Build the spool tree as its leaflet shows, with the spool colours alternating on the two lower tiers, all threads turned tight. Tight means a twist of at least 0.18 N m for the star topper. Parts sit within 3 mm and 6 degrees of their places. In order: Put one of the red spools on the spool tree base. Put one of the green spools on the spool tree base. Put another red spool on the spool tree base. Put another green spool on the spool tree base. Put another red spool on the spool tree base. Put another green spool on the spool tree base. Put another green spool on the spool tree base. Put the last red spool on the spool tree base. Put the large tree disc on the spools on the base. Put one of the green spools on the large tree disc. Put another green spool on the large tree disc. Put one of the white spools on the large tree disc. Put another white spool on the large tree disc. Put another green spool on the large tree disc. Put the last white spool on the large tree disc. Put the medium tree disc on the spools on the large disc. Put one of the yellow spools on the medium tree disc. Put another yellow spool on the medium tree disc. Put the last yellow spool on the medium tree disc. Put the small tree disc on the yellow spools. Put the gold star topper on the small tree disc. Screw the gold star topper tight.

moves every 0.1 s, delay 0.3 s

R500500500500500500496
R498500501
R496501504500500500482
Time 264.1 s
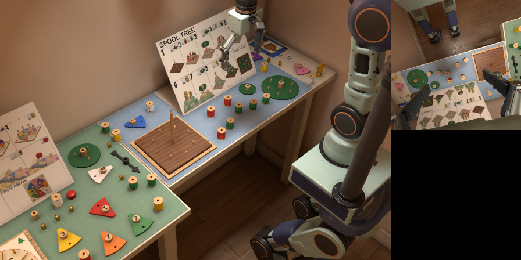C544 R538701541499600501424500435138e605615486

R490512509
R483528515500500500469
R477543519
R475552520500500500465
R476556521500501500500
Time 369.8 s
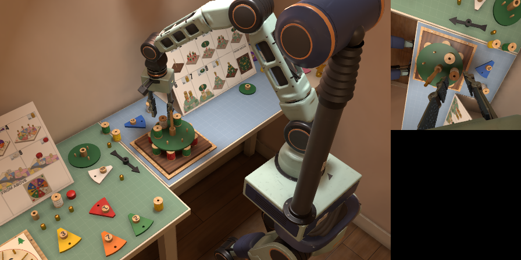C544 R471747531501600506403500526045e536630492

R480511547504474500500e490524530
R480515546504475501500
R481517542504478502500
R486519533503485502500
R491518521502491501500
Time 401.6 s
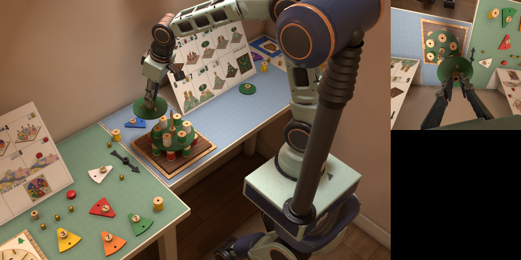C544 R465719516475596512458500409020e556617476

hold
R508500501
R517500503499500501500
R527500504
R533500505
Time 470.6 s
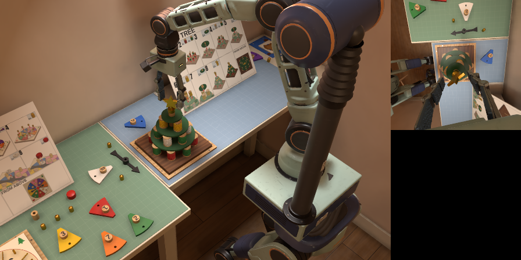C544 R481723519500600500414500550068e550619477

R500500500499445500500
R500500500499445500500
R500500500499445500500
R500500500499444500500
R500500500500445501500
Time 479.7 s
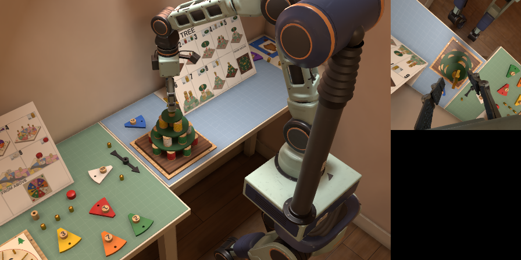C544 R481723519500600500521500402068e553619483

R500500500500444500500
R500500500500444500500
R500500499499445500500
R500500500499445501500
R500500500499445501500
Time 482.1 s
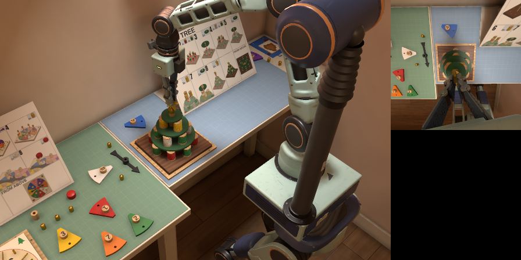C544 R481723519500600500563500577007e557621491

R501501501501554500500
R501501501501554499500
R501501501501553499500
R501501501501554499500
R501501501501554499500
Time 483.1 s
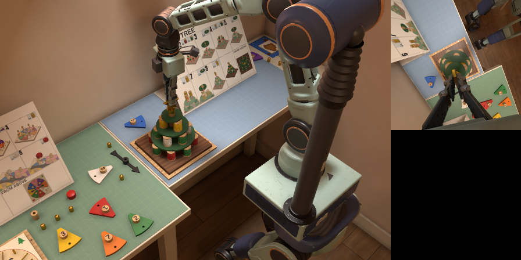C544 R481723519499600500542500409008e554619484

R501501500500554499500
R501501500500553499500
R501501500500554499500
R501501500500554499500
R501501500500554499500
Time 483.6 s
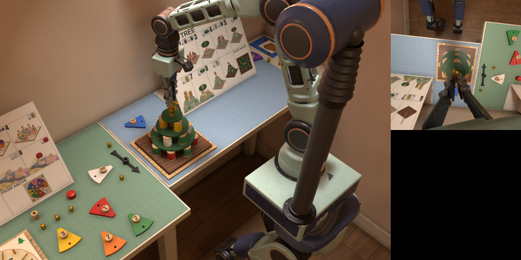C544 R481723519499600500446500416008e553619481

R501501500500554499500
R501501500500555499500
R501501500500555499500
R501501500500552499500
R501501500500544499500
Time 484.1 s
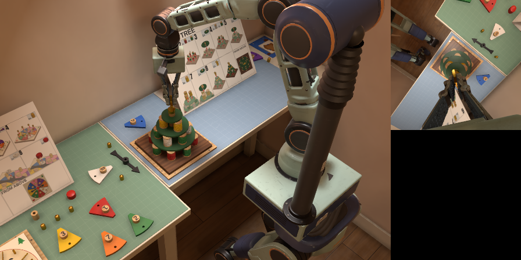C544 R481723519500600500400500502008e551619479

R500501500500533499500
R500501500501523499500
R500501500501516500500
R500501500500509500500
hold
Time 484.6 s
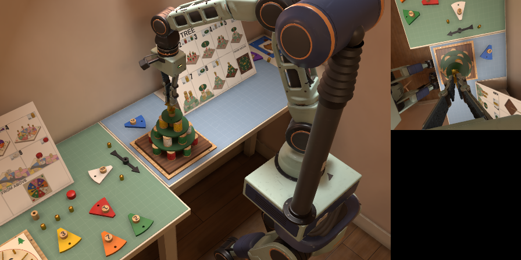C544 R481723519500600500430500572008e550619477

hold
R500500500500501500537
hold
hold
R500499500
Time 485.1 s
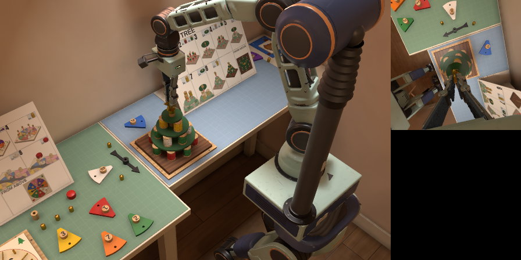C544 R481723519500600500438500578008e550619477

R500492500
R500482500
R501467500
R503456498
R514453492
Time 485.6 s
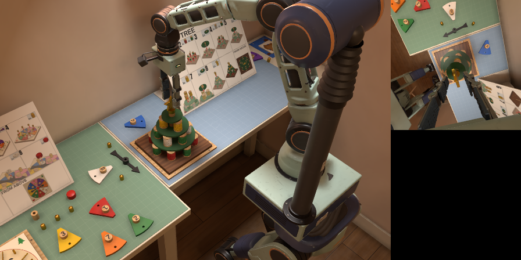C544 R481721519500600500438500579045e550619476

R524459485
R526470484
R522483486
R514493491
R507497496
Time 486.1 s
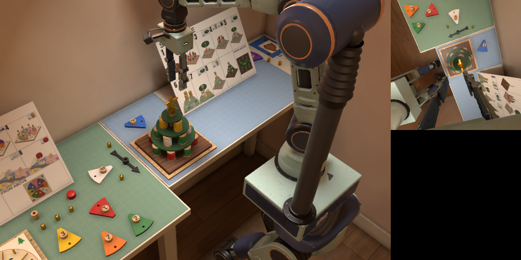C544 R488699515499600500438499579045e561616471

hold
R500499500
R500499500
hold
hold
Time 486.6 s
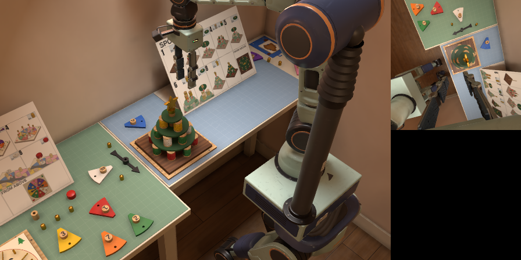C544 R494696512500600500438500579045e569614468

hold
hold
hold
hold
hold
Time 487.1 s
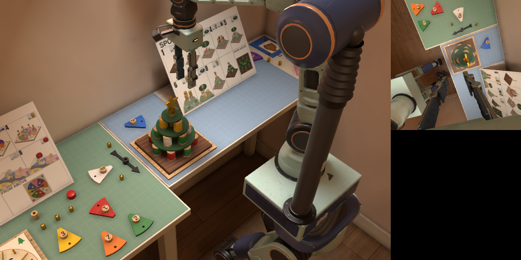C544 R494695512500600500438500579045e569614468

hold
hold
hold
hold
hold
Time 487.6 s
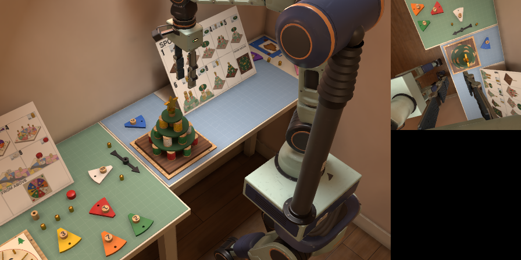C544 R494695512500600500438500579045e569614468

done
